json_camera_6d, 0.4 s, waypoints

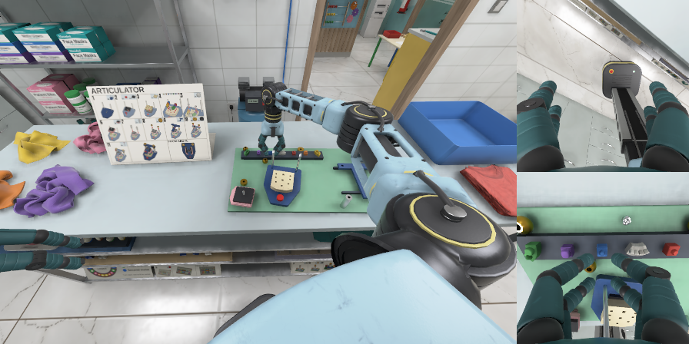R 52 -89 743, 0 75 67, 100 1 -1, 21, tips 18 -19 131, 19 18 131, -19 18 131, -19 -18 131. L -344 153 261, 0 65 76, 84 -42 35, 112, tips 19 66 131, 19 -66 131, -19 -66 131, -19 66 131. Base. Head -33 50. Camera 574, 0 -64 -76
{"right": {"position": [0.052, -0.089, 0.743], "rotation": [0.012, -0.666, 0.746, 1.000, 0.009, -0.008], "gripper": 0.021, "thumb": [0.018, -0.019, 0.131], "index": [0.019, 0.018, 0.131], "middle": [-0.019, 0.018, 0.131], "ring": [-0.019, -0.018, 0.131]}, "left": {"position": [-0.344, 0.153, 0.261], "rotation": [-0.549, -0.638, 0.540, 0.836, -0.419, 0.354], "gripper": 0.112, "thumb": [0.019, 0.066, 0.131], "index": [0.019, -0.066, 0.131], "middle": [-0.019, -0.066, 0.131], "ring": [-0.019, 0.066, 0.131]}, "base": [0.000, 0.000, 0.000], "head": [-0.580, 0.868]}

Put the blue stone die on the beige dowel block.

{"right": {"position": [0.052, -0.076, 0.758], "rotation": [0.009, -0.666, 0.746, 1.000, 0.007, -0.006], "gripper": 0.021, "thumb": [0.018, -0.018, 0.131], "index": [0.019, 0.019, 0.131], "middle": [-0.019, 0.019, 0.131], "ring": [-0.019, -0.019, 0.131]}, "left": {"position": [-0.344, 0.153, 0.262], "rotation": [-0.549, -0.638, 0.540, 0.836, -0.420, 0.354], "gripper": 0.112, "thumb": [0.019, 0.066, 0.131], "index": [0.019, -0.066, 0.131], "middle": [-0.019, -0.066, 0.131], "ring": [-0.019, 0.066, 0.131]}, "base": [0.000, 0.000, 0.000], "head": [-0.580, 0.868]}
